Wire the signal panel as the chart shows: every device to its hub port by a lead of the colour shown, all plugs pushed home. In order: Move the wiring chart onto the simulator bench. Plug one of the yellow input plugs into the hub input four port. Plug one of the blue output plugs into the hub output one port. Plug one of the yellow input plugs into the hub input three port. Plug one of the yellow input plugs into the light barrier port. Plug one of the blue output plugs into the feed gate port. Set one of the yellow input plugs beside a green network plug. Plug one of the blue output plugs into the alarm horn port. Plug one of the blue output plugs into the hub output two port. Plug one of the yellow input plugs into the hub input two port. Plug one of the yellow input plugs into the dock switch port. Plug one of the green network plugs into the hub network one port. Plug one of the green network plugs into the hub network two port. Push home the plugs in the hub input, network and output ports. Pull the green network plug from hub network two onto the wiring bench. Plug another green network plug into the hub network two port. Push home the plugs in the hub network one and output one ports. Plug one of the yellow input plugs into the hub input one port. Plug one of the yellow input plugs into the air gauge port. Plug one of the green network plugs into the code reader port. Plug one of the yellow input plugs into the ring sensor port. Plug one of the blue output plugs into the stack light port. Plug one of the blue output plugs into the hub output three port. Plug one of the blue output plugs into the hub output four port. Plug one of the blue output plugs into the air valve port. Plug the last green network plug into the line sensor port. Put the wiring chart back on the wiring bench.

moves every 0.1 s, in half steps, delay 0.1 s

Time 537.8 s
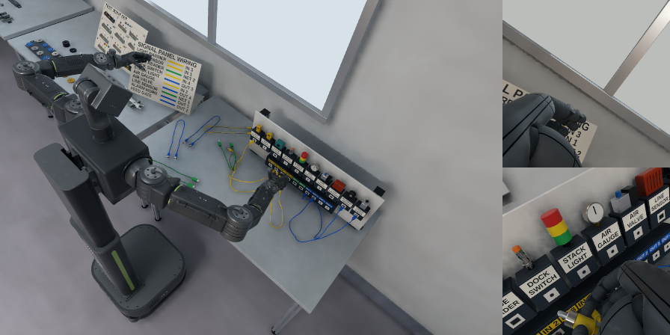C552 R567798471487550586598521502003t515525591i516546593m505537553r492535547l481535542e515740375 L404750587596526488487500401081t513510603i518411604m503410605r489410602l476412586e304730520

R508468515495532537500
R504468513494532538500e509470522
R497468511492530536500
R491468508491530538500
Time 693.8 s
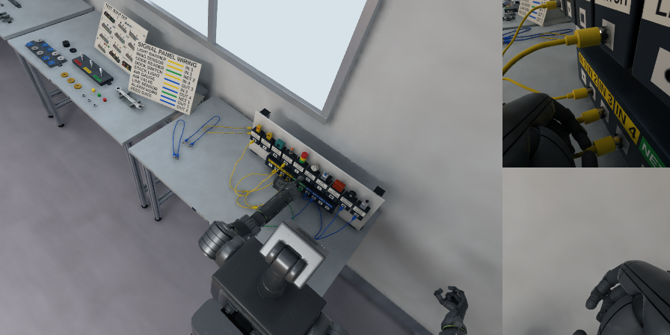C552 R687750332480526594598500521013t514521590i515558592m505536563r492534555l482533550e625773238 L583834483544581540575491434000t515469590i516454591m506464559r492466553l483468548e529792395

Lr500500498l500500498
hold
Li501510494m500500497r500500498l500499498
hold
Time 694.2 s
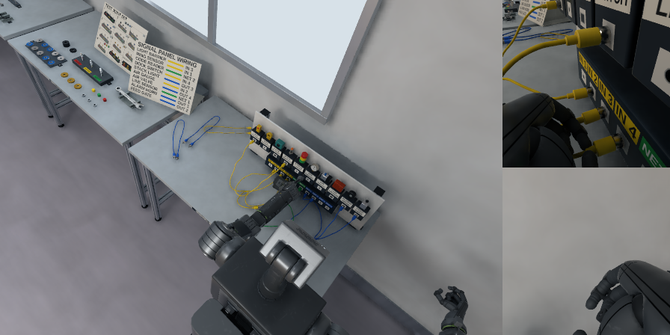C552 R687750332480526594598500521013t514521590i515558592m505536563r492534555l482533550e625773238 L583834483544581540575491434000t515469590i516454591m506464556r492467551l482468545e529792395

hold
L501498501m500499499r500499498l500499499
L504498504
L505498506
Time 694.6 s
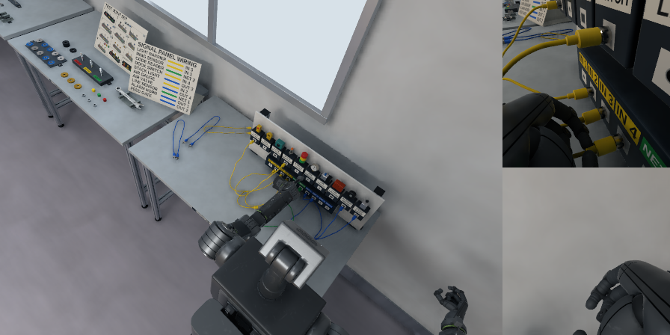C552 R687750332480526594598500521013t514521590i515558592m505536563r492534555l482533550e625773238 L583834483544581540575491434000t515469590i517454592m506463553r492466548l482466544e529792395

L507498507
L511498509
L512498510m500500499r499499499l500499499
hold
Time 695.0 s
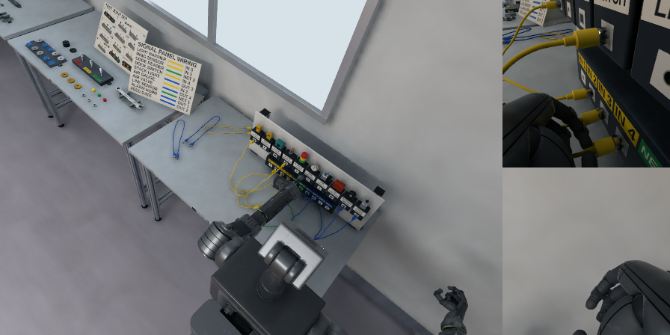C552 R687750331480526594598500521013t514521590i515558592m505536563r492534555l482533550e625773238 L583834483544581540575491435000t515469590i517454591m506463553r492466548l482466543e530791396

hold
hold
L511498509500502500500
hold
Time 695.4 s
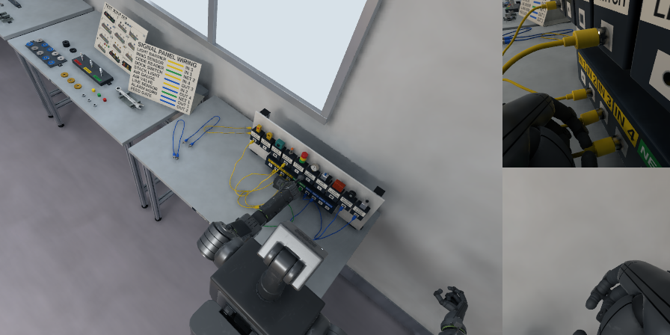C552 R687750331480526594598500521013t514521590i515558592m505536563r492534555l482533550e625773238 L583834483544581540575491435000t515469589i517454591m506463552r491465547l482465543e530791396

hold
L508498506r500499500
L505498506t501495498i500507497m500500502r500500501l500500501
L503498503t500501500i499499500m500501505r500501503l501502504
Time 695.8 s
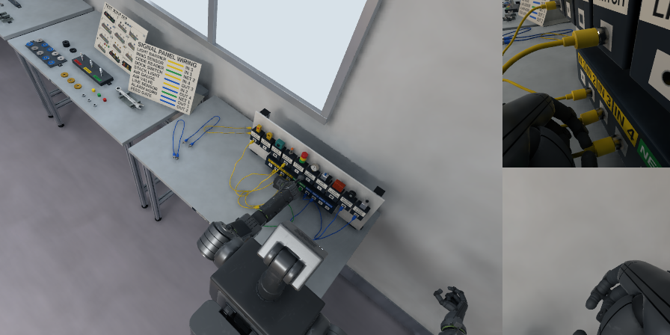C552 R687750331480526594598500521013t514521590i515558592m505536563r492534555l482533550e625773238 L583834483544581540575492435000t515469589i517454591m506463552r491465547l482465543e530791396

L500498500t499506501i498493501m500501509r500502507l500501505
L499500499t500506501i499491501r500501505l501502506
L494500497t500507501i498491501m499500505
Lt500503501i498492502r500500502
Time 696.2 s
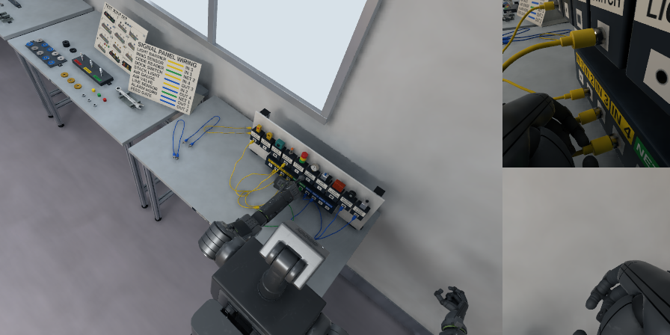C552 R688750331480526594598500521013t514521590i515558592m505536563r492534555l482533550e625773238 L584834483544581540575492434005t514474590i515449590m506464561r491466553l482467549e530791395

L492498497i499497501l500500501
L490480495i500501500r500500502
L483460491t500504500i500498500
L469448475
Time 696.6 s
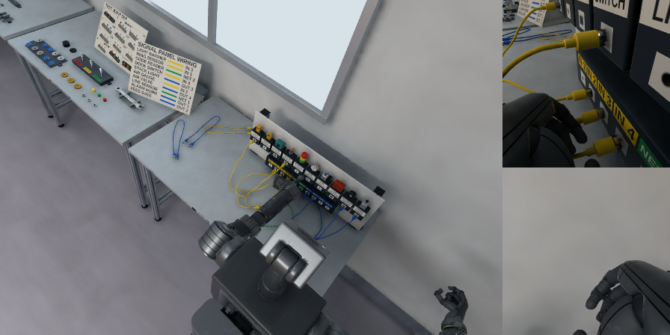C552 R688750332480526594598500521013t514521590i515558592m505536563r492534555l482533550e625773238 L583832483544581539575492434010t514476591i514444592m505464562r491466555l482467550e529792395

L455448457
L461462460t500501500
L472476472
hold
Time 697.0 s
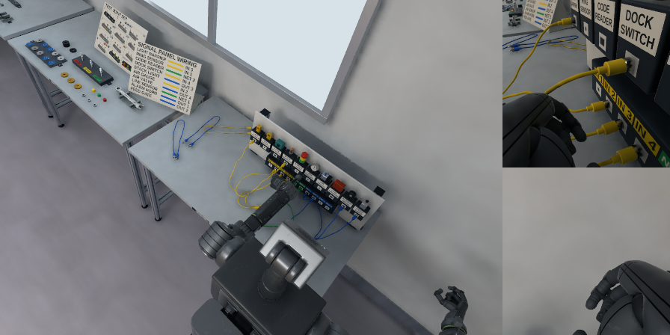C552 R687750332480526594598500521013t514521590i515558592m505536563r492534555l482533550e625773238 L577825478544581539575491434014t514480591i514442592m505464562r491466555l482467550e524797391

L494496497
hold
hold
L522504494501500501500t500497500i500503500
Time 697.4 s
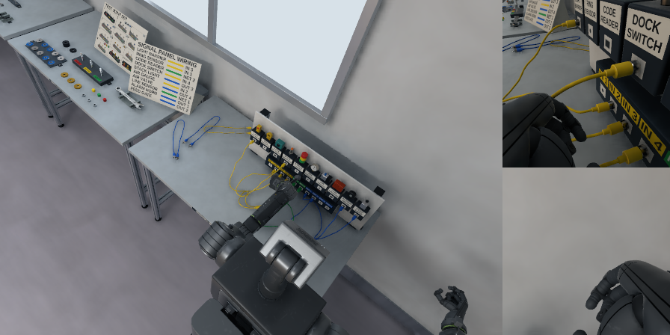C552 R688750332480526594598500521013t514521590i515558592m505536563r492534555l482533550e625773238 L577825477544581539575492434014t514480591i514442592m505464562r491466555l482467550e522798390

L546510488503500503500t500498499i500502499
L566516483504500504500t500494498i501505498m501500498r500500498l500500499
L571518486t500498500i500501500m501500500r501500500l501500500
L557518494t500498499i500504499m500499500r500500499l500500499
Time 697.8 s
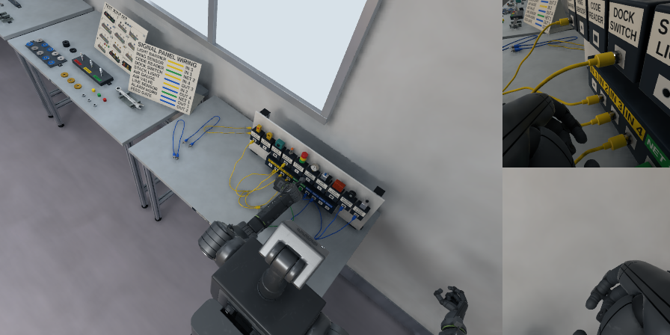C552 R687750332480526594598500521013t514521590i515558592m505536563r492534555l482533550e625773238 L583826475542581540575494434009t514476590i515445591m505464561r491466555l482467550e526796390

L538516503t500501501i500500501m500500501r500500501l500500501
L518512505t500500499i500502500l500499500
L507506505t501495498i501506498m500500498r500500499l500500499
Lt500500501i500499500m500500501r500500501l501500500
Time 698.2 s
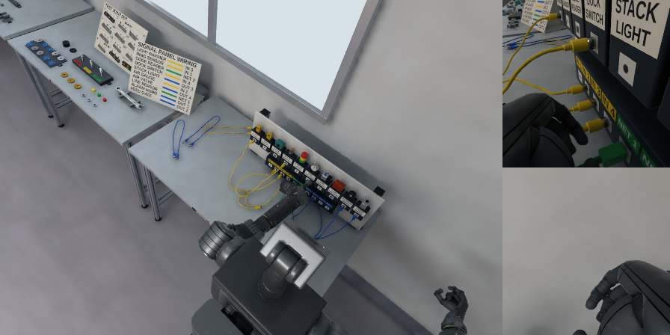C552 R688750332480526594598500521013t514521590i515558592m505536563r492534555l482533550e625773238 L590829475542581541575495434008t514475590i515447591m505464562r492466555l482467550e532793391

Li500498501m500500501
Lr500500501l500500501
Lt500501500
L497500500
L500508500
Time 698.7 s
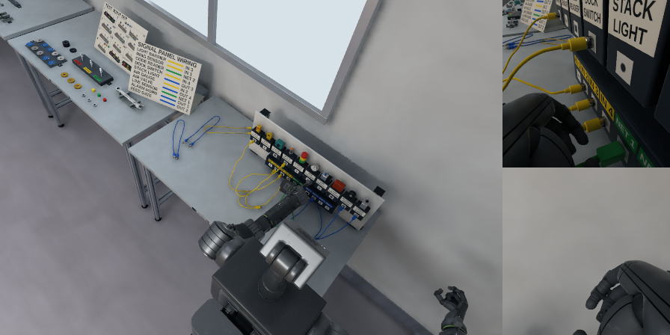C552 R688750332480526594598500521013t514521590i515558592m505536563r492534555l482533550e625773238 L590829476542581541575494434008t514475591i515446592m505464563r492466556l482467550e533793391

L501518501
L504526502
L503528503
L501520501
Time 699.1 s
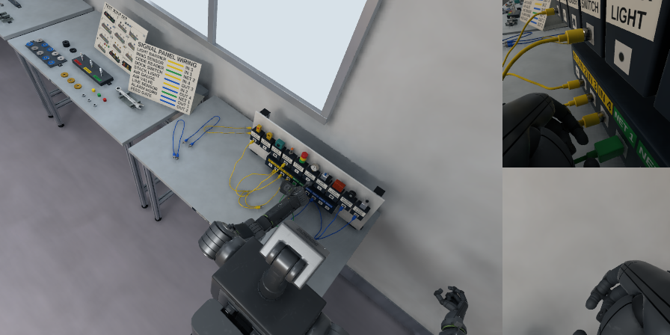C552 R688750332480526594598500521013t514521590i515558592m505536563r492534555l482533550e625773238 L591832476542581541575494434008t514475590i515446592m505464563r492466556l482467550e533792391

hold
L497504500
Lt500498500i500503500
Lt500495500i500505500
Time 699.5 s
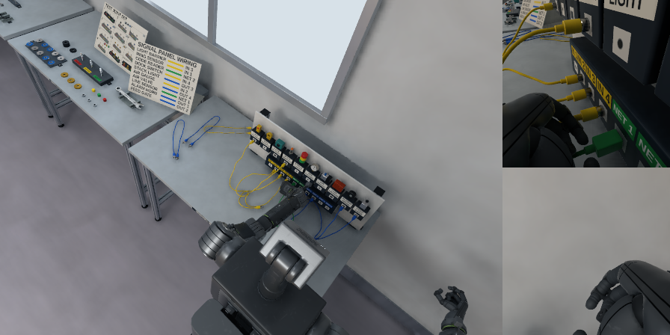C552 R687750332480526594598500521013t514521590i515558592m505536563r492534555l482533550e625773238 L591834476542581541575494434008t515475590i515446592m505464563r492466556l482467550e534792391

Li500505500
Li501505500
Li501505500
Lt500498500i500500499
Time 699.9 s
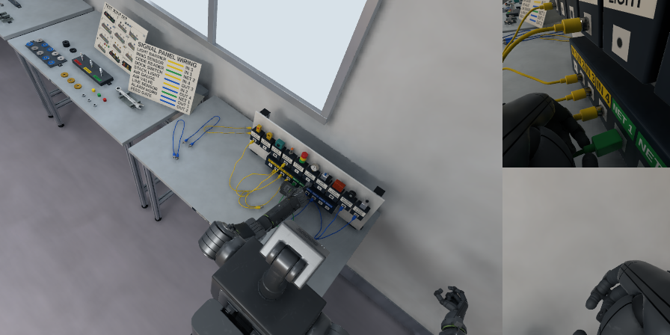C552 R688750332480526594598500521013t514521590i515558592m505536563r492534555l482533550e625773238 L591834476542581541575494434000t515470590i515451592m505464562r492466556l482467550e534792391

Lt500497500i500499499
Lt500501500i500501499
Lt501498498i501506498m500500499r500500499l500500499
Lt501494497i502510496m500500497r500500497l501500498
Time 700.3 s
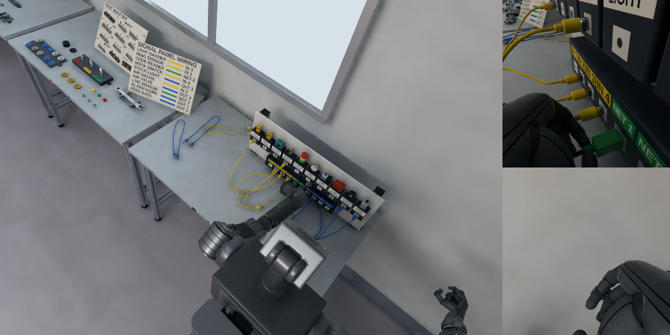C552 R688750332480526594598500521013t514521590i515558592m505536563r492534555l482533550e625773238 L591834476542581541575494434000t515469590i515451592m505464562r492466556l482467550e534792391

Lt501491495i502511494
Lm500500497r500500497l501500498
Li501510494m500500497l500500498
Lr500500498
Lm500500497r500500498l500500498
